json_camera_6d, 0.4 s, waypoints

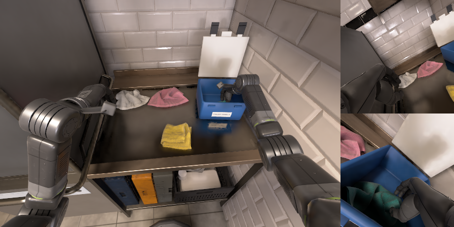R 302 -67 825, 0 70 72, -2 -72 70, 36, tips 15 21 124, 21 72 126, 4 73 125, -12 72 122, -27 75 109. L -198 -26 502, 13 31 94, 11 94 -33, 19, tips 15 -30 124, 21 -63 125, 4 -64 125, -12 -64 122, -28 -66 110. Base. Head -6 46. Camera 1475, 0 -70 -72
{"right": {"position": [0.302, -0.067, 0.825], "rotation": [-1.000, 0.014, -0.009, -0.017, -0.718, 0.696], "gripper": 0.036, "thumb": [0.015, 0.021, 0.124], "index": [0.021, 0.072, 0.126], "middle": [0.004, 0.073, 0.125], "ring": [-0.012, 0.072, 0.122], "little": [-0.027, 0.075, 0.109]}, "left": {"position": [-0.198, -0.026, 0.502], "rotation": [0.985, -0.149, -0.090, 0.112, 0.938, -0.328], "gripper": 0.019, "thumb": [0.015, -0.030, 0.124], "index": [0.021, -0.063, 0.125], "middle": [0.004, -0.064, 0.125], "ring": [-0.012, -0.064, 0.122], "little": [-0.028, -0.066, 0.110]}, "base": [0.000, 0.000, 0.000], "head": [-0.098, 0.798]}

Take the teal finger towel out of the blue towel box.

{"right": {"position": [0.302, -0.067, 0.825], "rotation": [-1.000, 0.014, -0.009, -0.016, -0.718, 0.696], "gripper": 0.021, "thumb": [0.015, 0.028, 0.124], "index": [0.021, 0.062, 0.126], "middle": [0.004, 0.064, 0.125], "ring": [-0.012, 0.062, 0.122], "little": [-0.027, 0.066, 0.109]}, "left": {"position": [-0.198, -0.026, 0.502], "rotation": [0.985, -0.150, -0.091, 0.112, 0.938, -0.328], "gripper": 0.018, "thumb": [0.015, -0.030, 0.124], "index": [0.021, -0.063, 0.125], "middle": [0.004, -0.064, 0.125], "ring": [-0.013, -0.064, 0.122], "little": [-0.028, -0.066, 0.110]}, "base": [0.000, 0.000, 0.000], "head": [-0.097, 0.799]}
